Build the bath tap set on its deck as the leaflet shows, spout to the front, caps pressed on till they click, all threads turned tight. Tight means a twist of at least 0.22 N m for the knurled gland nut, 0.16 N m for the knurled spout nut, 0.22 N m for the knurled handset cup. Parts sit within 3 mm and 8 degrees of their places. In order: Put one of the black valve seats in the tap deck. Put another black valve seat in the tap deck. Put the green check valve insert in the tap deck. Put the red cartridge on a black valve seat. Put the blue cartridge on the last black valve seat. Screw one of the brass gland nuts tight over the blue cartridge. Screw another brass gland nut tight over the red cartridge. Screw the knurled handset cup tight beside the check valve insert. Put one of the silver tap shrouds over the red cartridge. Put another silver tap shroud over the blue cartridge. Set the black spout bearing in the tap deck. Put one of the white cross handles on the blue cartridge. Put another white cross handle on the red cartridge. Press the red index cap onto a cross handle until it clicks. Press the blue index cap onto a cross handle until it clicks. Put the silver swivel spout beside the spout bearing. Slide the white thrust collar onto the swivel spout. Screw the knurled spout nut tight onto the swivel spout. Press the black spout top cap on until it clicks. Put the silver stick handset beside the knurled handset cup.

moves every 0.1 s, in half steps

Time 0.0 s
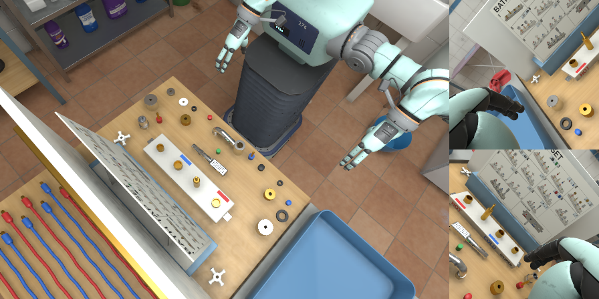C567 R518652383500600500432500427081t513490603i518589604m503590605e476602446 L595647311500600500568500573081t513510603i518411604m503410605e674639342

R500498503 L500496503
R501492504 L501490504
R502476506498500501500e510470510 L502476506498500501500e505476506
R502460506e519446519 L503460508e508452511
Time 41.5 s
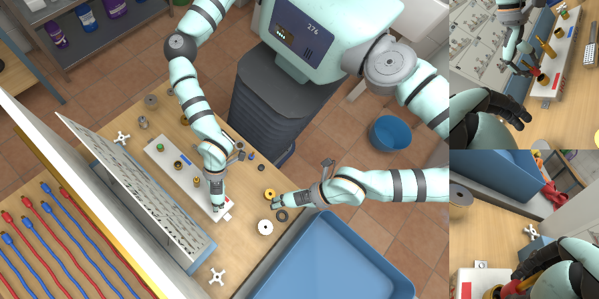C567 R512700289500600501504501400013t513526604i520552606m505552605e481641380 L559684285500600500598500521045t512490605i520432605m505432605e645605290

hold
hold
hold
R499506504
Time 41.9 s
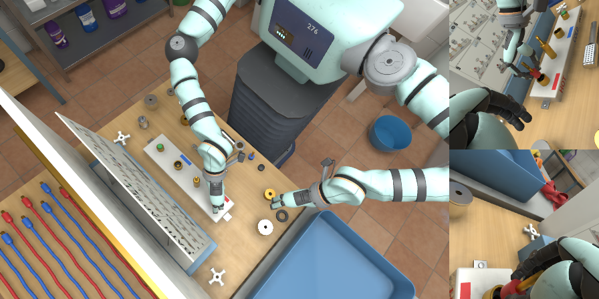C567 R511701289500600500504500400013t513526604i520552606m505552605e482642380 L559684285500600500598500521045t512490605i520432605m505432605e645605290

R499514504
R499514504
R499512504
R500510503t502521492i498487495m500491496
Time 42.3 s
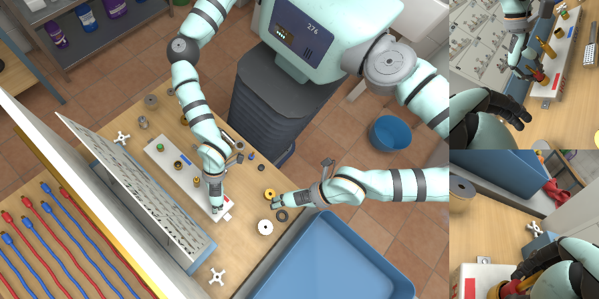C567 R511704289500600500504500400013t513526605i520552606m505552605e482643380 L559684285500600500598500521045t512490605i520432605m505432605e645605290

R500506503
R499504504499500499500 L499498504
R499502504
hold
hold
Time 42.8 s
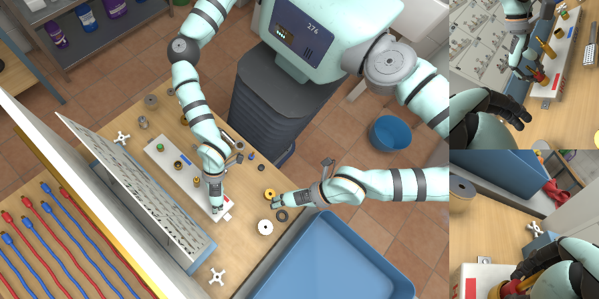C567 R511705289501600500504499400013t513526604i521552605m505552605e483644380 L559684285500600500598500521045t512490605i520432605m505432605e645605290

R499506504
R499510504
R500510503
R500510503
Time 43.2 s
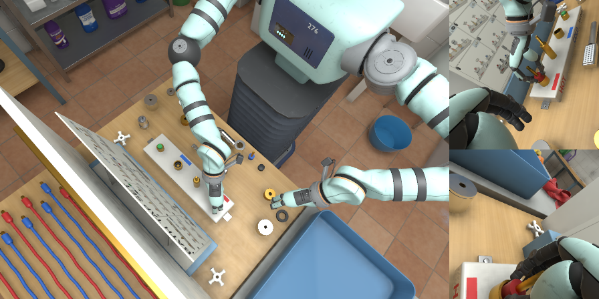C567 R511706289501600499504499400013t513526604i521551605m505552605e483644380 L559684285500600500598500521045t512490605i520432605m505432605e645605290

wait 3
R499504504t501511497i499494498m500496499
Rt500499500i500499500m500499500
R499502504i500501500m500501500
R499500504t500499500i500502500m500502500
R500494506t500499500i500502500m500502500
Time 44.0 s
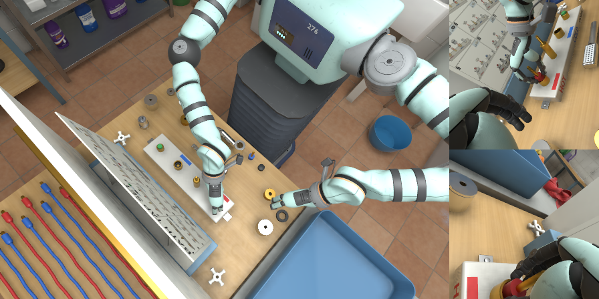C567 R511706289501600500504500400017t513523605i521553605m505553605e483645380 L559684285500600500598500521045t512490605i520432605m505432605e645605290

R500486506t500498500i500503500m500503500
R499478504t500497500i499503500m500503500
R499478504501500501500
R501486504
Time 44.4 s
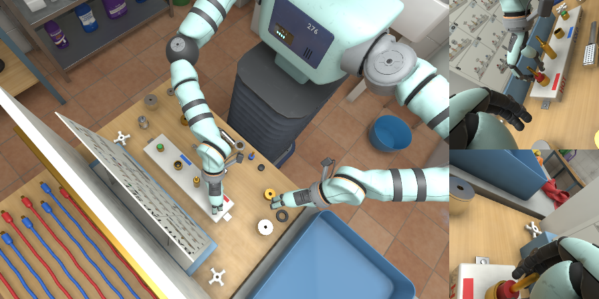C567 R511703289500600500504500400023t513521605i520557605m505557605e482643381 L559684285500600500598500521045t512490605i520432605m505432605e645605290

hold
R500496503
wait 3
Rt500507500i500494500m500495500
hold
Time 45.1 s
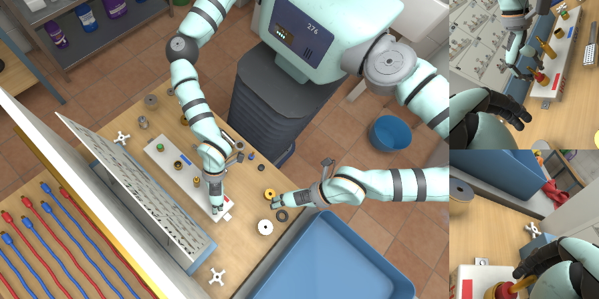C567 R511702289500600500504500400022t513521605i520556606m505556605e482643380 L559684285500600500598500521045t512490605i520432605m505432605e645605290

Ri500494500m500495500
Rt500506500i500494500m500495500
Rt500505500i500494500m500495500
R500500503t500505500i500494500m500495500
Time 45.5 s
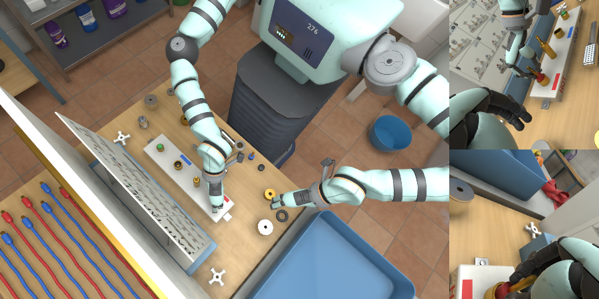C567 R511702289500600500504500400007t513529605i520549606m505550605e482643380 L559684285500600500598500521045t512490605i520432605m505432605e645605290

Rt500505500i500493500m500495500
Rt500506500i500499500m500495500
R500506506t500501500i499500499m500495500
R499512504t500505498i498496498m500499499
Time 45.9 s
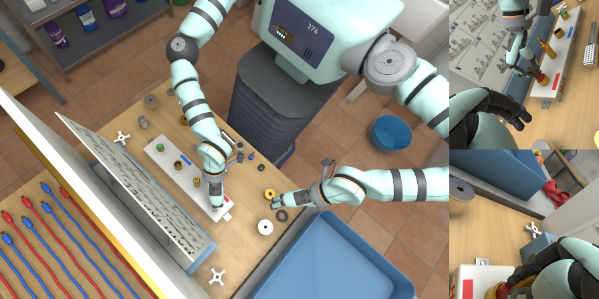C567 R511703289500600500504500400000t513532606i521546606m505544605e482643380 L559684285500600500598500521045t512490605i520432605m505432605e645605290

R499516504t501509496i498493497m500499498
R497522506t501513495i498492498m500499498
R497524506
R497524506m500498499
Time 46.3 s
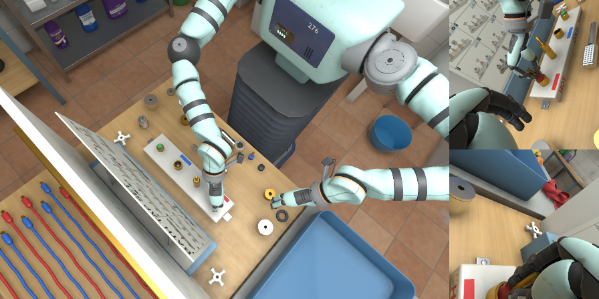C567 R511704289500600499504499400000t512532605i520545606m505543604e483644380 L559684285500600500598500521045t512490605i520432605m505432605e645605290

R497526506
hold
hold
R497512506
R497500506
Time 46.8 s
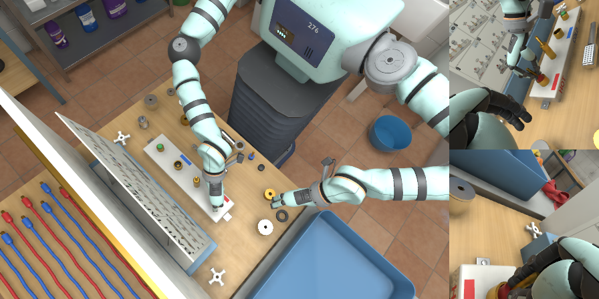C567 R511704289500600499504499400000t512533605i520545606m505543604e483644380 L559684285500600500598500521045t512490605i520432605m505432605e645605290

R497498506
hold
hold
Rt502511496
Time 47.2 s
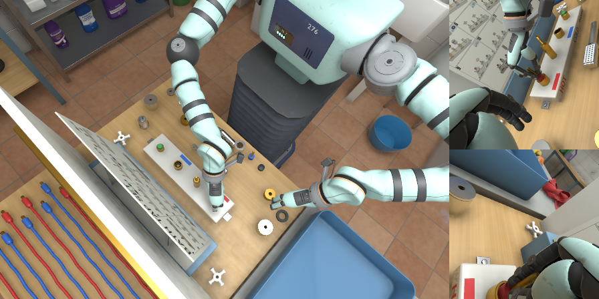C567 R511703289500600500504500400000t512534604i520546606m505543604e482644381 L559684285500600500598500521045t512490605i520432605m505432605e645605290

R499500504
R499502504e513492493 L499502504
Re518486493 Le499494499
Re528484494 Le497488497
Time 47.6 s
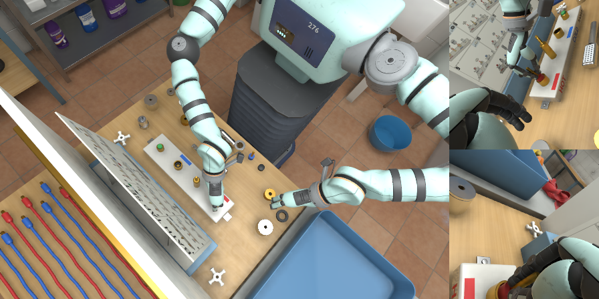C567 R511703289500600500504500400000t512534604i520546606m505543603e483642380 L559684285500600500598500521045t512490605i520432605m505432605e645604290

R499500504e533486496 L500498503e497488497
Re528488494 Le499490499
R499498504t501509497 L500498506
L499498504
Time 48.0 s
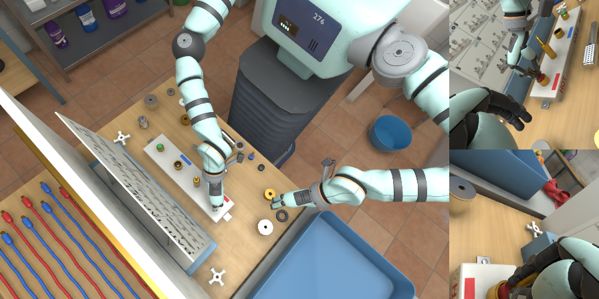C567 R511703289500600500504500400000t512535604i520546606m505543603e486639381 L559684285500600500598500521045t512490605i520432605m505432605e644602289

R497500503t501506498i499493497m500501500
Rt501507497m500499500
Rt501508497
Rt501509496i498492497
Rt501507497i498495498m500501500
Rt500493501i500507501m501513502
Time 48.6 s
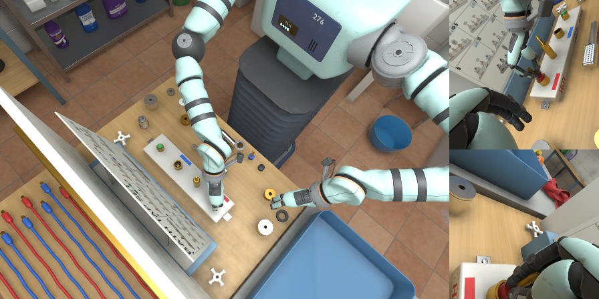C567 R511703289500600500504500400000t512535604i521544606m505542604e486639381 L559684285500600500598500521045t512490605i520432605m505432605e644602289

Rt500477501i501521501m501525502 L499500504500498500500
Rt500470501i500527500m500526502
R500498503i500527499m500522500 L499498504500500500500
R501496504i498515498
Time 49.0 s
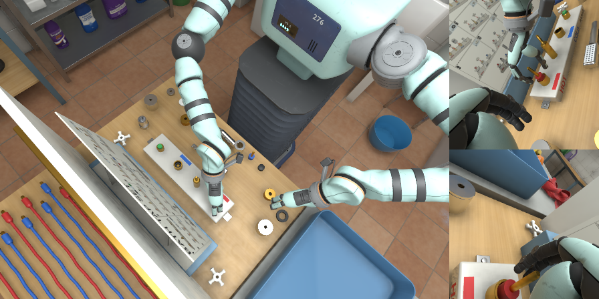C567 R511704289500600501504500400046t512510605i521569606m505568606e486639381 L559684285500600500598500522045t512490605i520432605m505432605e644602289

R501486504i499506499m500506499 L496494510
R500466506i499500500 L487486518
R499444510 L470486535500494500500
R492424523 L452498560499484499500
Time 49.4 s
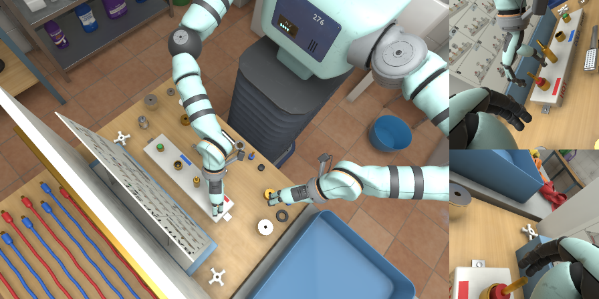C567 R511697290500600500504500400057t512504604i520574605m506574605e483636381 L556682289500600500597500523045t512490605i520432605m505432605e642603288

R485428547500502500500 L442512578499474499500
R472456576500504500500 L442520584500468500500
R464484599500506500500e435488568 L449526588499464501500
R461502608501506499500 L459528589499464501500
